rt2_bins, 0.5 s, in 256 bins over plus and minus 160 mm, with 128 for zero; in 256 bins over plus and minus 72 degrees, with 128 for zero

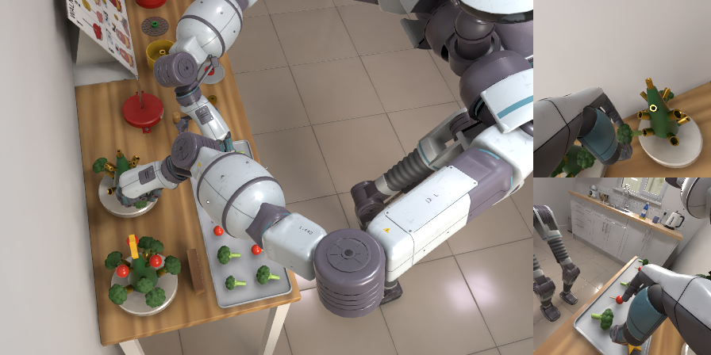R 595 -148 91, -23 -6 -97, -23 97 0, 36, tips 21 19 153, 21 97 155, 9 54 92. L 835 -12 119, 11 -11 -99, -99 -9 -10, 22, tips 21 -28 153, 22 -87 155, 9 -55 80. Base. Camera 788 673 1279, -20 -49 -85, -96 26 8

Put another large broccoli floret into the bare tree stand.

0 123 127 123 128 128 128 178 128 128 128 128 128 128 128 128 128 130 128 127 129 128 131 240 128 128 128 128 128 128 128 128 128 128 128 128
